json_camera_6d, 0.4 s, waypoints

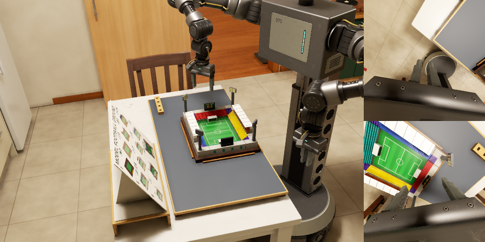R 101 -164 1749, 6 83 55, -83 -27 49, 85. L 462 148 1353, 6 83 56, -58 -43 69, 15. Base. Camera 1090, -6 -83 -56
{"right": {"position": [0.101, -0.164, 1.749], "rotation": [-0.558, 0.488, -0.671, -0.828, -0.267, 0.493], "gripper": 0.085}, "left": {"position": [0.462, 0.148, 1.353], "rotation": [-0.813, 0.364, -0.454, -0.579, -0.428, 0.694], "gripper": 0.015}, "base": [0.000, 0.000, 0.000]}

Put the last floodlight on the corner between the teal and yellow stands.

{"right": {"position": [0.061, -0.224, 1.841], "rotation": [-0.559, 0.491, -0.668, -0.828, -0.277, 0.488], "gripper": 0.085}, "left": {"position": [0.462, 0.148, 1.353], "rotation": [-0.814, 0.364, -0.454, -0.579, -0.426, 0.695], "gripper": 0.015}, "base": [0.000, 0.000, 0.000]}
